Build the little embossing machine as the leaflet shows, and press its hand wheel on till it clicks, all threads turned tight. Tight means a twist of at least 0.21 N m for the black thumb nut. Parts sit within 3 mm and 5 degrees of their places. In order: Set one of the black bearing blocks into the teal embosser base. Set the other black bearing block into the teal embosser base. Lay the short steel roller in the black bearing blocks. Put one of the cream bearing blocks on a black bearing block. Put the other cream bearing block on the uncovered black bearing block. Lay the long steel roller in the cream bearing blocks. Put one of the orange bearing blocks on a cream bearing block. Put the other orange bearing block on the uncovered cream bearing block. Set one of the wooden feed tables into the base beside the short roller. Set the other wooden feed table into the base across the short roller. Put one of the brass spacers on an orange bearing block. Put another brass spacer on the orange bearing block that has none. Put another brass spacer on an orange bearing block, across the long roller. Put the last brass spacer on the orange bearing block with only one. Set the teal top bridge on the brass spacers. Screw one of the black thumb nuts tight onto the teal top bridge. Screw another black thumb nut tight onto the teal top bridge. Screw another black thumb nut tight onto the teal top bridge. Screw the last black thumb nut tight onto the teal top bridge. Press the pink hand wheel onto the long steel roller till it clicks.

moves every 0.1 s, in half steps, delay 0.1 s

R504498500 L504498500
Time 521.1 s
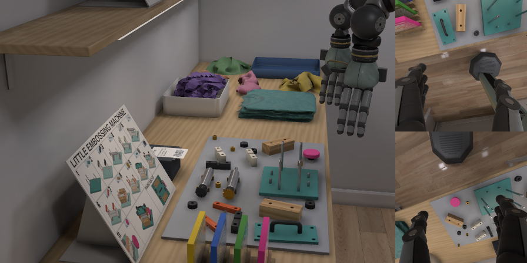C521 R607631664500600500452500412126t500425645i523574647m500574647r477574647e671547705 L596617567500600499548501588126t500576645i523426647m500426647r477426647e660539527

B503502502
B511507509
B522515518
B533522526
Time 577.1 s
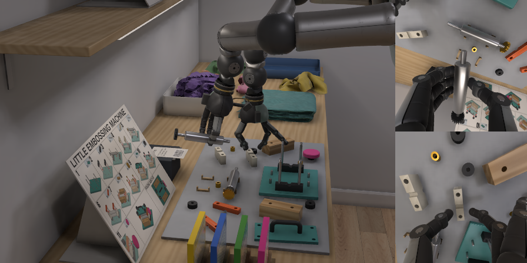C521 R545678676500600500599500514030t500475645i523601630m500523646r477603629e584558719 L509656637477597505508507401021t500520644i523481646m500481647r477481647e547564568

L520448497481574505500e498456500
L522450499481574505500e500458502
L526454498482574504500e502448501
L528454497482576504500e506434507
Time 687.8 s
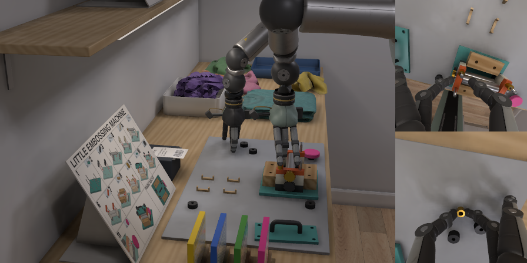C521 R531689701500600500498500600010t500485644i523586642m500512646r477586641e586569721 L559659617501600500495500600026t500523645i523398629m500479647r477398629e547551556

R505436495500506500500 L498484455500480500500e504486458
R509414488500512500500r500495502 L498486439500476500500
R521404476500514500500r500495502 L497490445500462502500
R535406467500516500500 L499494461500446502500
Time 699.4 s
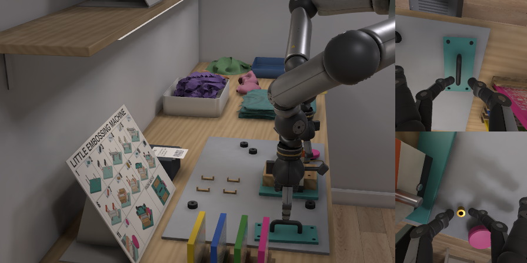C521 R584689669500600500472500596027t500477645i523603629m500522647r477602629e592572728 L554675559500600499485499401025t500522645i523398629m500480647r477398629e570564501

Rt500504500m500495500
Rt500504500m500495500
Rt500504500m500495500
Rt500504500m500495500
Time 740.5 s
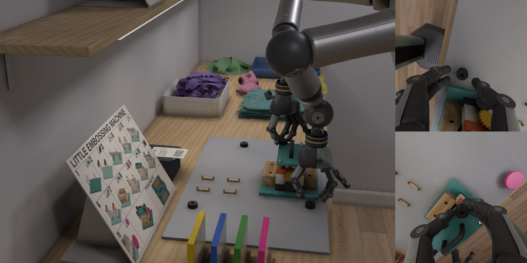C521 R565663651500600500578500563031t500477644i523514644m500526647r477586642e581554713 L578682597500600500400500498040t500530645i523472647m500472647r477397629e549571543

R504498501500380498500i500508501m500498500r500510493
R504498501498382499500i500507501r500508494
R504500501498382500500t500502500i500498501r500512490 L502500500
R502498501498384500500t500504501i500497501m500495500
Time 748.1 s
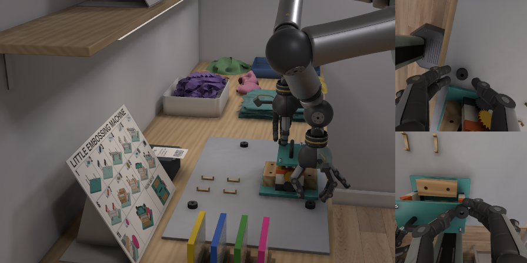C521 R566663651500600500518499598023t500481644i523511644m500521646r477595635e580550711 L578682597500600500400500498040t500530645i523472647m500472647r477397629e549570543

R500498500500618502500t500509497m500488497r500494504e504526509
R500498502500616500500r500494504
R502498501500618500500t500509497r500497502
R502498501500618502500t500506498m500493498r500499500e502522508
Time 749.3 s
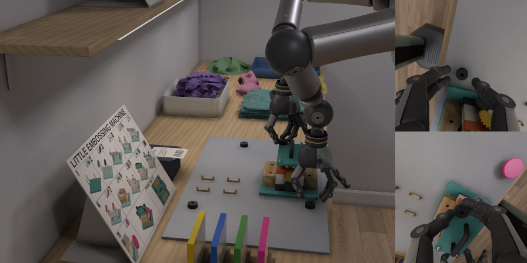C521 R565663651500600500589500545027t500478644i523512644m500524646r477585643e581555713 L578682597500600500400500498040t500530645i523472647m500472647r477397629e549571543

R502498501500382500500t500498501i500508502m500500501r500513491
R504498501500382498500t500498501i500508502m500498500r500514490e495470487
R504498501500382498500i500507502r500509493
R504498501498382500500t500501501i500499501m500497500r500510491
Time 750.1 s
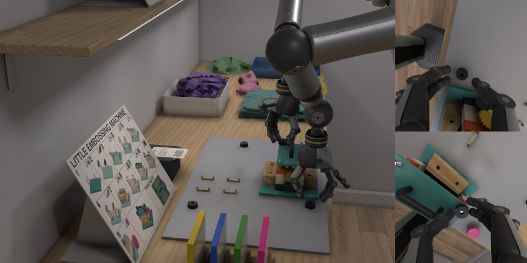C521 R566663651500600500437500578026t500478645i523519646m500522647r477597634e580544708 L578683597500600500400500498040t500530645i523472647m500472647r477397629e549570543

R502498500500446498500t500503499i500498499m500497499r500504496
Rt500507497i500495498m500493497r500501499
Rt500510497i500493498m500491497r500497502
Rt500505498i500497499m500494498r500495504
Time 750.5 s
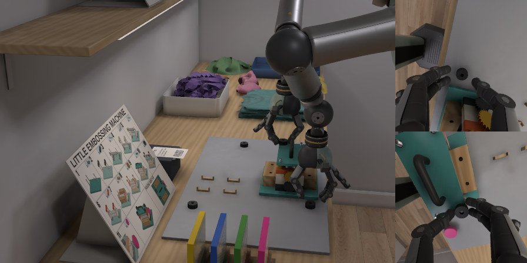C521 R566663651500600500409500541024t500479644i523516646m500521647r477597634e579541706 L578682597500600500400500498040t500530645i523472647m500472647r477397629e549570543

R502498500500518502500t500503499i500501500m500496499r500496503
R501498498500564502500
R500498498500602500500
R500498500500616500500t500504499i500499500m500493498e501524514
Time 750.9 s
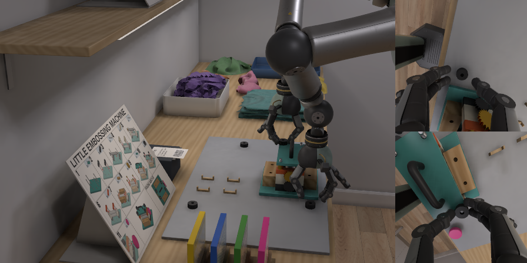C521 R566663651500600500420500560024t500480644i523514645m500522647r477590639e579543707 L578682597500600500400500498040t500530645i523472647m500472647r477397629e549570543

R502498500500618502500t500506499i500498500m500492498r500500499
R502500500500620502500t500507498i500497500m500492498
R502498500500618500500t500508497i500497499m500491497
R502498500500616500500t500509497i500497499m500490497r500502499
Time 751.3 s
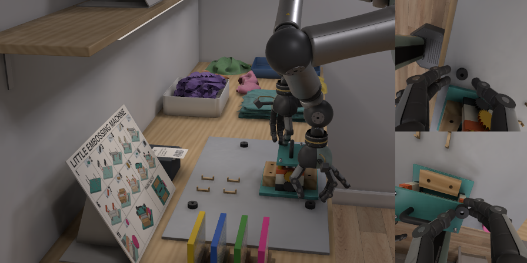C521 R566663651500600500485500599023t500481644i523513645m500521647r477588641e580549710 L578682597500600500400500498040t500530645i523472647m500472647r477397629e549570543

R500500500502618500500i500497499m500489497e502524508
R500498500502618500500t500509497i500497499m500488497
R502498500500618502500t500509497
R502498501500620502500m500487496
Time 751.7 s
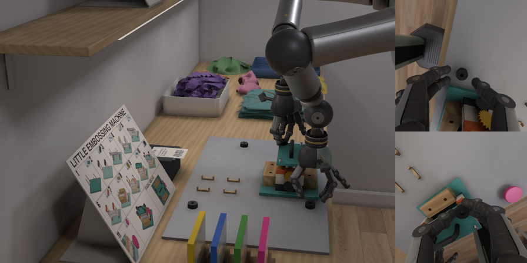C521 R565663651501600500575499567022t500482644i523510644m500522647r477588641e581554713 L578683597500600500400500498040t500530645i523472647m500472647r477397629e549571543

R502498501500620500500t500505498m500492498
R502498500500620500500t500501500i500501501m500499500e504518507
R504498499500580500500t500499500i500501500m500501500
R505498495500490500500i500502500
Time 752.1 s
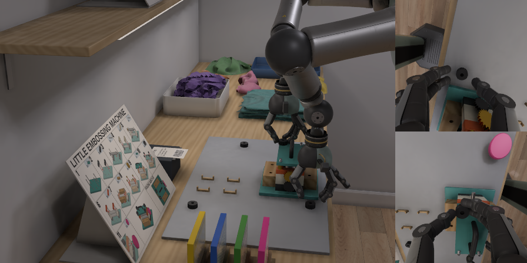C521 R565663651500600500600499493022t500481644i523509644m500522647r477589640e582560715 L578682597500600500400500498040t500530645i523472647m500472647r477397629e549570543

R509498494500414500500t500499500i500502500m500501500
R509498494500384500500i500503500
R509498496500380500500t500497499i500505500m500505499
R510498498500382500500t500497499m500504500r500499500e494474485
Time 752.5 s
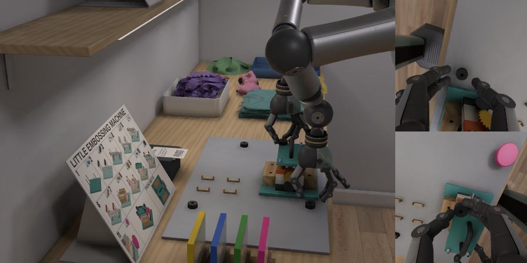C521 R566663650500600500597500524027t500478645i523511644m500523647r477589640e581558714 L578682597500600500400500498040t500530645i523472647m500472647r477397629e549570543

R508498500500382500500m500502500e494472485
R507498503500382500500t500499500m500499500e495472489
R503498505498384500500m500499500
R504500507498380499500
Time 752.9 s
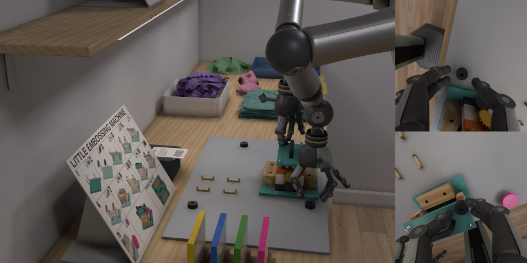C521 R567663650500600501543499590032t500476644i523516644m500526647r477584643e580552711 L578682597500600500400500498040t500530645i523472647m500472647r477397629e549570543

R504498509500380498500t500501501i500505503m500497500r500520485
R502498508500382500500t500503501m500494500r500520485e499470488
R503500505500380500500t500503501e499468486
R499498506500384500500t500504501m500494500
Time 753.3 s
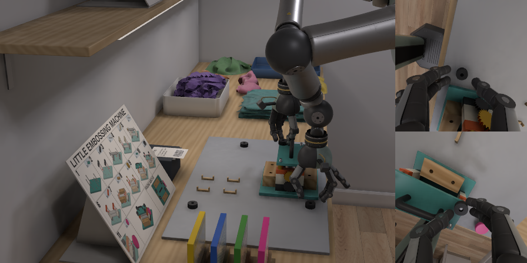C521 R567663652500600500455500589028t500477645i523519646m500523647r477594636e580546710 L578683597500600500400500498040t500530645i523472647m500472647r477397629e549570543

R497498505500402500500t500501500i500499500m500499500
R499500502498446500500t500503499i500496499m500496499r500503498
Rt500507497i500493498m500493497r500499500
Ri500493498r500495504
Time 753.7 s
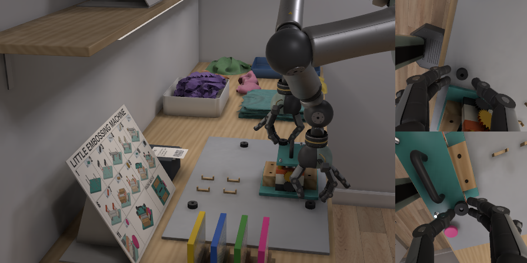C521 R567663653500600500409500542023t500480645i523519647m500520647r477600632e580541707 L578682597500600500400500498040t500530645i523472647m500472647r477397629e549570543

Rt500504498i500497499m500496498r500494505
Rt500509497i500495499m500492498r500494505
Rt500515494i500490497m500487496r500494505
Rt500519492i500487495m500483494r500495504
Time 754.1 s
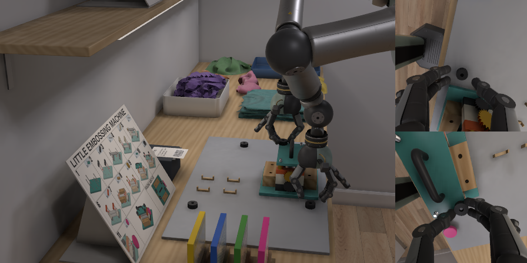C521 R567663653500600500409500542020t500481644i523515645m500519646r477595636e580541708 L578682597500600500400500498040t500530645i523472647m500472647r477397629e549570543

R502498500r500496503
R504498499500512500500t500519492m500483494
R505498497500546500500
R505498497500576500500
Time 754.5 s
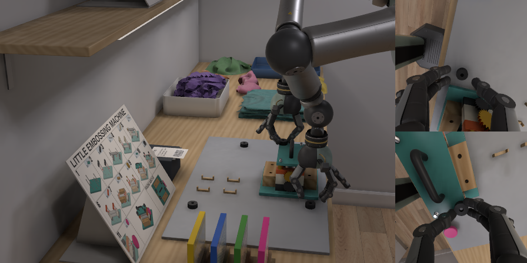C521 R567663653500600500411500545018t500482644i523513645m500518646r477590639e580542708 L578682597500600500400500498040t500530645i523472647m500472647r477397629e549570543

R505498495500586500500t500519491i500488495m500481493
R505498495500584500500t500522490i500485494m500479492r500499500e499516502
R503498495500578500500t500524488i500483493m500477491
R503498495502576500500t500526487i500483492m500476490
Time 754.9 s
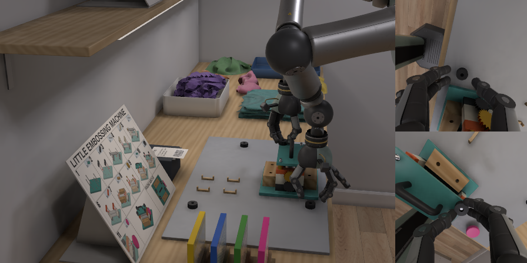C521 R567663652500600500444500583018t500483644i523513645m500519646r477589640e580546710 L578682597500600500400500498040t500530645i523472647m500472647r477397629e549570543

R503498495500570500500t500525488i500484493m500477491r500496502
R501498496500566500500t500519491i500489495m500482493r500493504
R501498496500562500500t500518493i500489496
R501498496500558502500t500518492r500495503
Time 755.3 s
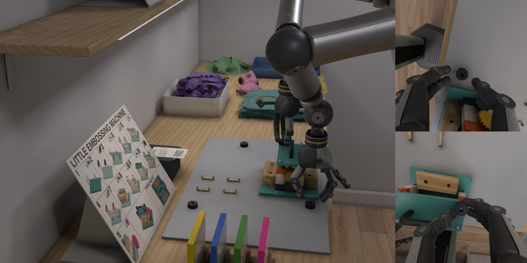C521 R568663651500600500503500600018t500483644i523512645m500519646r477585642e580549711 L578682597500600500400500498040t500530645i523472647m500472647r477397629e549570543

R501498496500556502500r500497501
R499498496500550500500
R499498496500548500500
R499498496500548500500t500519492i500488495m500481493r500498501
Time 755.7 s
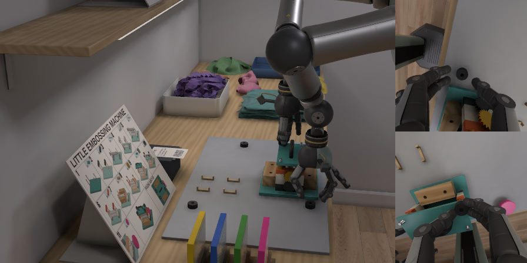C521 R567663650500600500539500592018t500483644i523513645m500519646r477580644e580553712 L578682597500600500400500498040t500530645i523472647m500472647r477397629e549570543

R500498498500548500500t500522490i500486494m500479492
R500498498500548500500t500524488i500484492m500477490e500504502
R500498498500548502500t500525487i500483492m500475490
R500498498500548502500m500475489
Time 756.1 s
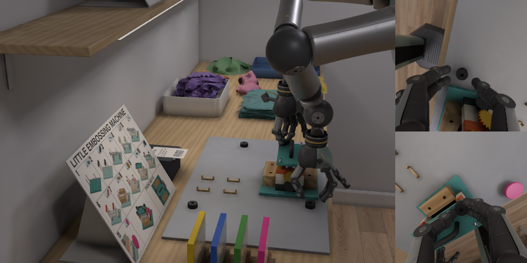C521 R567663650501600500572499569018t500483644i523512645m500519647r477578645e580555712 L578683597500600500400500498040t500530645i523472647m500472647r477397629e549570543

R498498499500548500500
R498498499500542500500
R500498500500532500500
R500498500500522502500
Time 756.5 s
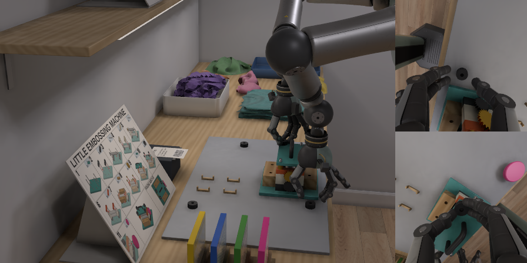C521 R566663649501600500591499541018t500483644i523512645m500519647r477578645e581557712 L578682597500600500400500498040t500530645i523472647m500472647r477397629e549570543

R500498500500518502500
R500498500500516500500
R500498500498516500500
R500498500498516500500
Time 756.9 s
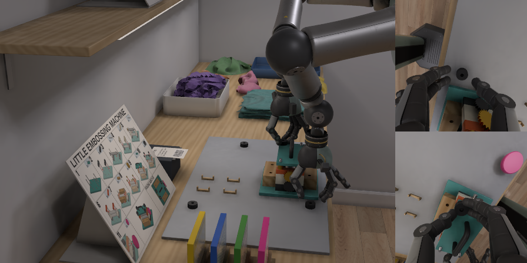C521 R566663649501600501596499528018t500484644i523512645m500519647r477578645e581558712 L578682597500600500400500498040t500530645i523472647m500472647r477397629e549570543

R502498500500518500500
R500498500500518502500
R500498500500518502500
R500498500500518500500
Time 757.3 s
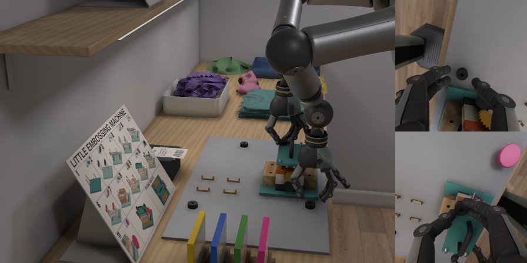C521 R566663649500600500599499516018t500484644i523512645m500519647r477578645e581559713 L578682597500600500400500498040t500530645i523472647m500472647r477397629e549570543

R500498500500516500500
R500498500500522500500
R500498500499534502500
R500498500499540502500
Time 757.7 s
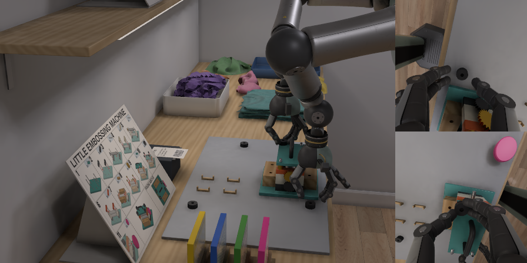C521 R565663649501600501600499503017t500484644i523512645m500519647r477578645e581560713 L578682597500600500400500498040t500530645i523472647m500472647r477397629e549570543

R500498500500532500500
R500498500500522500500
R502498500500500500500
hold
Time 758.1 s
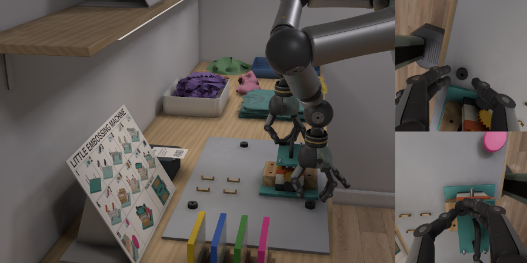C521 R565663650501600500598499481017t500484644i523512645m500519647r477578645e581561714 L578682597500600500400500498040t500530645i523472647m500472647r477397629e549570543

hold
hold
hold
hold
R502498500500512502500
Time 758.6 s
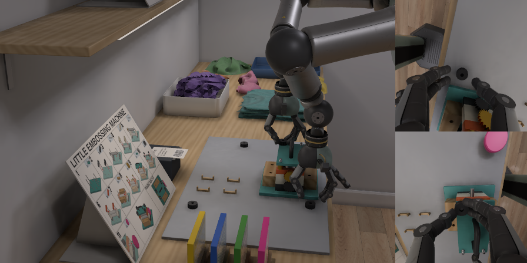C521 R565663650501600500599499484017t500483644i523512645m500519647r477578645e581561714 L578682597500600500400500498040t500530645i523472647m500472647r477397629e549570543

R500498500500520502500
R502498500500516500500
R502498500
hold
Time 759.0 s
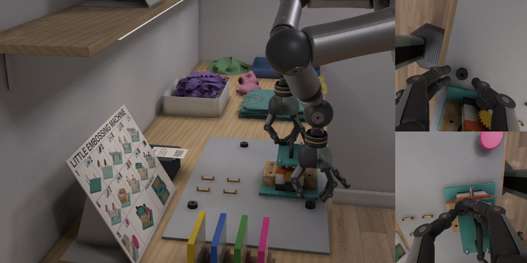C521 R565663650501600500597499475017t500484644i523512645m500519647r477578645e581562714 L578682597500600500400500498040t500530645i523472647m500472647r477397629e549570543

hold
Rt500513495i500491496m500487495 L502506500
Rt500501500i500499500m500499500 L500512498
Rt500499500i500501500m500501500 L499520496
L501524498
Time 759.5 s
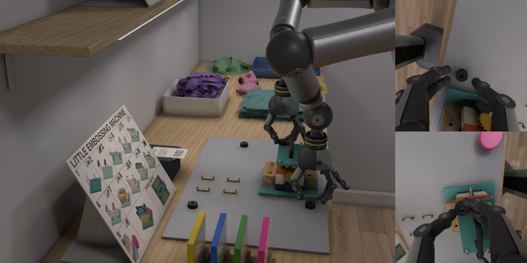C521 R565663650501600500597499475020t500482644i523512645m500520647r477578645e581562714 L578684597500600500400500498040t500530645i523472647m500472647r477397629e549571543

Rt500500499i500501500m500500499 L502520500
Rt500500499i500502500 L500512500
R501492498t500496500i500506500m500504500r500502499e497488497
R501484498t500493500i500512500m500505500r500513493e497474495 L504500499
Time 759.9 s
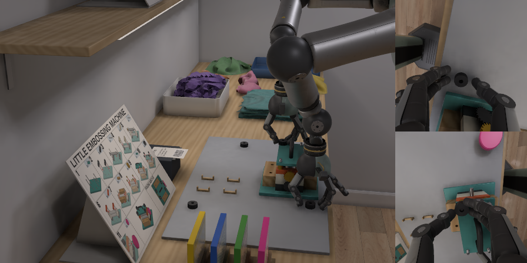C521 R565663650501600500597499475023t500481644i523513645m500522647r477578645e581562714 L577688597500600500400500498040t500530645i523472647m500472647r477397629e550574543

R502480500t500492501i500513501r500514492e497474497
R504482499t500495501i500509501m500501500r500514492e498478500
R504492501t500498501i500503501m500499500r500513491e499488496
Ri500499500r500511492
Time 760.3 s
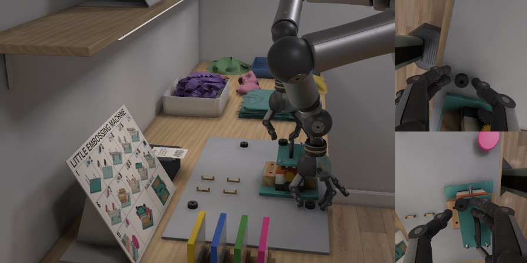C521 R565660649501600500597499475034t500474645i523526646m500526647r477593637e581556713 L578689596500600500400500498040t500530645i523472647m500472647r477397629e550575543

Ri500498500
Rr500504496
Rr500503497
Rr500504497
Rr500503498 L502500500
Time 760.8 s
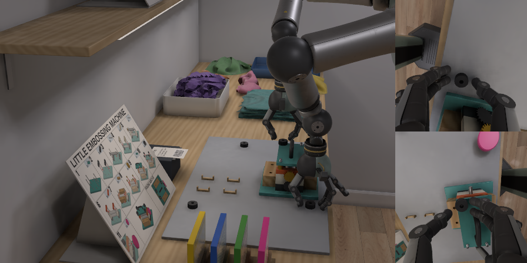C521 R565660650501600500597499475033t500474645i523524646m500525647r477599632e581556713 L578689597500600500400500498040t500530645i523472647m500472647r477397629e550575543

Rr500503497
L502502501t500498500i500502500m500502500
Lt500494500i500505500m500506500
Rr500503497 Lt500491500i500509500m500509500
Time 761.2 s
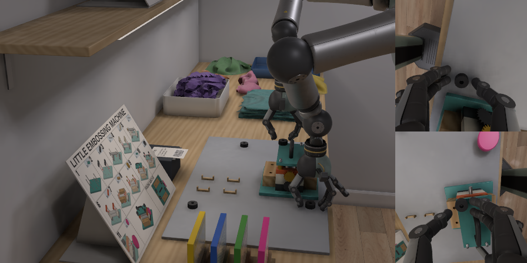C521 R565660650501600500597499475033t500474645i523524646m500525647r477600631e581556713 L578689597500600500400500498039t500529645i523473647m500473647r477397629e550575543

L500498500t500489500i500510500m500510500
Lt500496499i500503499m500503499r500501501
Lt500492497i500505498m500506498r500506505
Lt500489496i500507498m500509497
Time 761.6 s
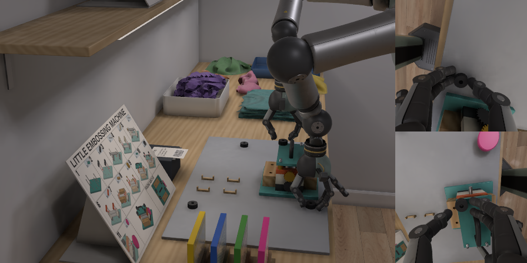C521 R565660650501600500597499475033t500474645i523524646m500525647r477600631e581556713 L578689597500600500400500498025t500522645i523481646m500479647r477397629e550575543

L502500500i500507498m500510497r500506505
Lm500511497r500506505
L502500500t500491497i500504499m500513496r500506505
Lr500507505
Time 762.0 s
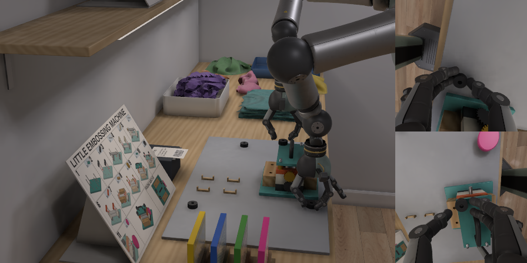C521 R565660650501600500597499475033t500474645i523524646m500525647r477600631e581556713 L578689597500600500400500498022t500519644i523488644m500479647r477405635e550575543

Lr500507504
Lr500506504
Lr500506504
Lm500514496r500507504
